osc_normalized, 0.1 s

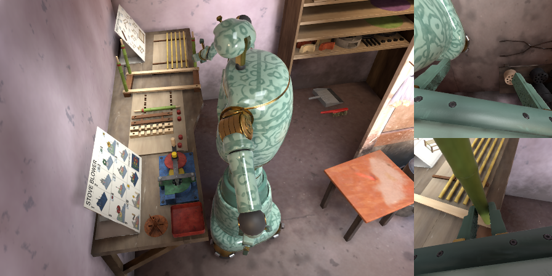R 368 -733 924, 53 -63 -57, -76 -65 1, 21. L -22 361 636, 6 -4 -100, 8 100 -4, 110. Base. Camera 29 989 2020, 12 -67 -73, -99 -12 -4

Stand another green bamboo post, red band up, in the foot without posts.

[0.001, -0.001, -0.030, 0.000, 0.000, 0.000, 1.00, 0.000, 0.000, 0.000, 0.000, 0.000, 0.000, -1.00, 0.000, 0.000, 0.000]
